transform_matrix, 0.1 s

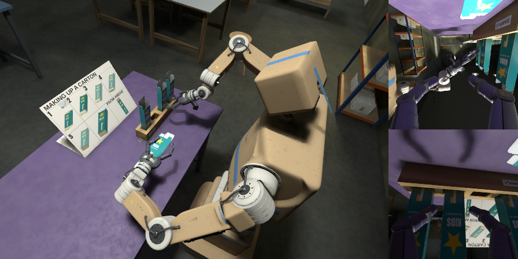R 544 -192 123, 76 6 -65, -8 100 0, 58, tips 0 -38 146, 0 37 147. L 431 73 150, -1 -100 -2, 100 -1 -1, 55, tips 0 36 146, 0 -35 146. Base. Camera 133 579 961, 20 -61 -77, -90 -43 10
right matrix: -0.647 -0.079 0.758 0.544 -0.050 0.997 0.062 -0.192 -0.761 0.002 -0.649 0.123; gripper: 0.058; thumb: 0.000 -0.038 0.146; index: 0.000 0.037 0.147
left matrix: -0.008 1.000 -0.014 0.431 0.023 -0.014 -1.000 0.073 -1.000 -0.008 -0.023 0.150; gripper: 0.055; thumb: 0.000 0.036 0.146; index: 0.000 -0.035 0.146
base: 0.000 0.000 0.000

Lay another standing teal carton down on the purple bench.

right matrix: -0.638 -0.083 0.766 0.551 -0.056 0.997 0.061 -0.192 -0.768 -0.004 -0.640 0.117; index: 0.000 0.038 0.147
left matrix: -0.003 1.000 -0.010 0.430 0.009 -0.010 -1.000 0.071 -1.000 -0.003 -0.008 0.152; thumb: 0.000 0.037 0.147
